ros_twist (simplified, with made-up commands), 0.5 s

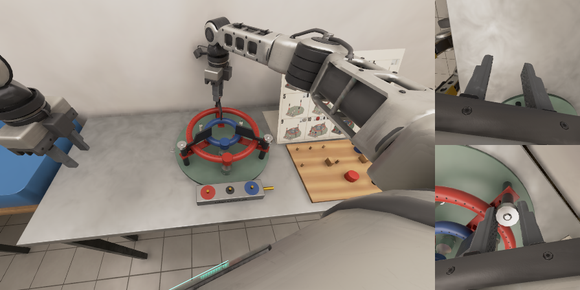R 606 -230 970, 0 0 -100, 69 -72 0, 27. L 435 193 1031, 0 0 -100, 91 -41 0, 38. Base. Head -22 52. Camera 111 -28 1341, 58 -23 -78, -37 -93 0

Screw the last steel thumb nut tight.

right_twist: {linear: {x: 0.000, y: 0.000, z: 0.000}, angular: {x: -0.01, y: 0.00, z: -1.97}}
right_gripper: {position: 0.020}
left_twist: {linear: {x: 0.000, y: 0.000, z: 0.000}, angular: {x: 0.00, y: 0.00, z: 0.00}}
left_gripper: {position: 0.038}
cmd_vel: {linear: {x: 0.000, y: 0.000}, angular: {z: 0.000}}
head: {pan: 0.00, tilt: 0.00}
